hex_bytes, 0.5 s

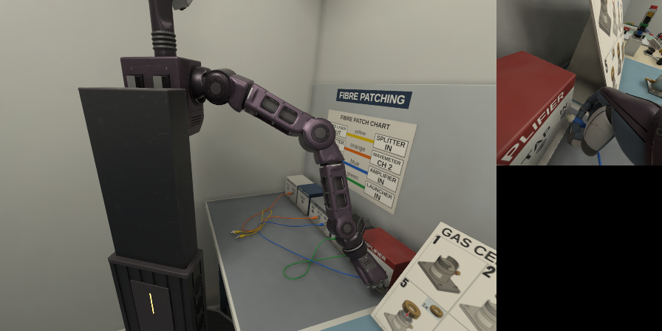R 377 536 511, 37 88 30, 38 15 -91, 2, tips 16 26 90, 16 45 92, 6 37 54, -8 35 48, -19 35 44. Base. Camera 576, 0 34 94, 100 -1 0

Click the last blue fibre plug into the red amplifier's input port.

8547F682D800800800FE78268F573A84472C70F8008007F58018077F4800800800800800800
